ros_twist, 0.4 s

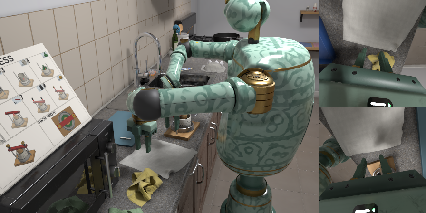R 352 -100 99, -1 0 -100, 93 -36 -1, 37. L 432 107 100, 0 0 -100, -94 34 0, 37. Base. Camera 128 1126 726, 20 -90 -39, -98 -21 -4

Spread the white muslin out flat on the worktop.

right_twist: {linear: {x: 0.052, y: -0.025, z: 0.004}, angular: {x: -0.01, y: -0.01, z: -0.03}}
right_gripper: {position: 0.037}
left_twist: {linear: {x: 0.053, y: -0.022, z: 0.005}, angular: {x: 0.00, y: -0.01, z: -0.03}}
left_gripper: {position: 0.037}
cmd_vel: {linear: {x: 0.000, y: 0.000}, angular: {z: 0.000}}
